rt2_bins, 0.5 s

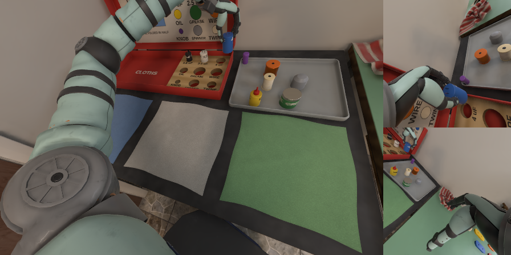R 477 -203 272, 0 0 -100, 96 29 0, 81, tips 13 -10 103, 18 89 104, 3 90 105. L 679 301 119, 0 0 -100, -90 43 0, 28, tips 13 -18 104, 18 -58 105, 3 -58 105. Base. Head 38 42. Camera 227 52 384, 33 46 -83, 58 -79 -20

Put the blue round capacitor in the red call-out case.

0 128 128 128 128 128 128 0 128 128 128 128 128 128 128 128 128 128 149 98 128 128 128 213 128 128 128 128 128 128 128 128 128 128 128 128 128 128
